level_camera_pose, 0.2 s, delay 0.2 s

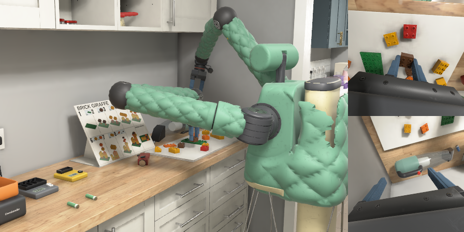R 133 318 2627, -17 98 -6, -52 -14 -84, 110. L 104 505 2180, 0 100 0, -68 -1 -73, 30. Camera 576, 0 18 98, 100 0 0
R533579907483598494448486416110 L526626795500600500432499427030

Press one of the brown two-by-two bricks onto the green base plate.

R534579907483598494448487416110 L532627817500600500442499419023
